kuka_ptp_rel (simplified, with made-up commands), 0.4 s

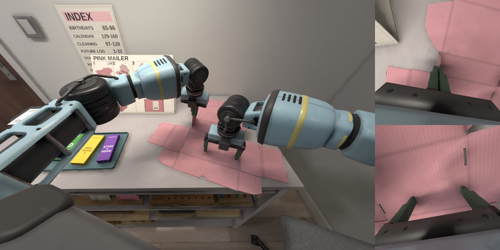R joints 127 10 -103 84 -86 78 -107, 535 -2 15, 5 0 -100, 1 -100 0, 109. L joints 123 20 -88 65 81 -86 44, 675 150 72, 19 3 -98, -2 -100 -3, 2. Torso joints 340. Base. Camera 213 26 427, 70 24 -67, 33 -95 0

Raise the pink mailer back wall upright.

R: PTP_REL {A1 0.03, A2 0.18, A3 -0.03, A4 0.15, A5 0.01, A6 -0.07, A7 -0.03}
R: GRIP(109.7)
L: PTP_REL {A1 -0.46, A2 5.81, A3 0.69, A4 14.26, A5 -0.60, A6 -1.79, A7 8.26}
L: GRIP(0.7)
